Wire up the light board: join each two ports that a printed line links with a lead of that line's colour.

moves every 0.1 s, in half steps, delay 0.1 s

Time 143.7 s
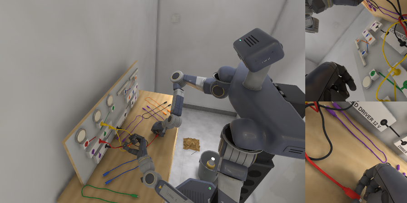C536 R511714450508599512416500554000t517536605i520557607m506543569r490540562l479540556e544630499 L467660392412481544455500411011t517472606i518435608m506456574r490460566l479461560e555664291

R482446481498472501500i500490495m500500497r500500497l500500498e496452508
R476444473498460501500e496442508
R470446467498452501500i502490494m500500497r500501497l500500498e500438510
R468448464496448501500t502508497i502491495m500500497l500501498e504438509
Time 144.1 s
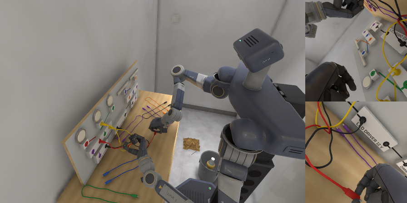C536 R506703445504599512405500533000t517536606i518557608m506543567r490540559l479540554e544622500 L467660392412481544455500411011t517472606i518435608m506456574r490460566l479461560e555664291

R467450462496444501500t501504498i501494496e512438514
R467450462496442501500i501495497m500501498r500501499l500501499e513440508
R464450462496444501500t501505497i501494496l500501499e511442502
R464450462497444499500t501507497i501493496m500501499r499501499e509438499 L508500509500502500500
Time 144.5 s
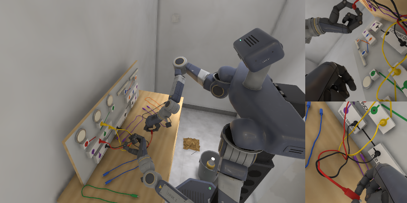C536 R497691436499599510401501486001t517535606i518557608m506544563r490541557l478541552e546605502 L467660392412481544455500411011t517472606i518435608m506456574r490460566l479461560e555664291

R465450464496444498500t501508496i502492495r499501499e507434493 L517500517
R468452464496444498500t501509496i502491495r499501499e502430482 L529504531500504500500
R468454464494446499500t501510496i502490494r500501499e498442477 L539506541500506500500
R469456466496450501500e498472487 L548508552498508501500
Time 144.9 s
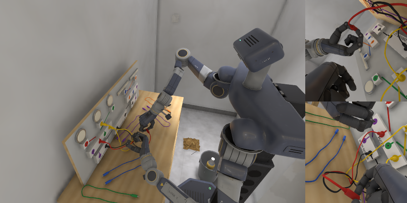C536 R491682429497600508413502451000t517535606i519557608m506545563r490542556l478542551e546594500 L471661397413481546453500412011t517472606i518435608m506456574r490460566l479461560e555665292

R468458468497454499500t502510496i502489494r500501500e496506498 L556510559500510500500
R472462471497456499500e494544512 L557508560500510500500
R477466474497460499500t501509497i501491495e490562514 L550508555500510500500
R485474481499468498500t501507497i500492495e490550507 L541506545500508500500
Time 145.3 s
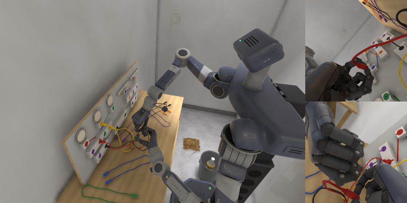C536 R483673421496600504436500423000t517535606i520556608m506545563r490543556l478542551e545597499 L484663411417481552447500415011t517472606i518435608m506456574r490460566l479461560e555670297

R493482486499478498500t501504499i500495497e489534498 L529504531
R498490490497488499500e494518499 L517502515
Re497508499 L508500504500502500500
R503500501500498500500
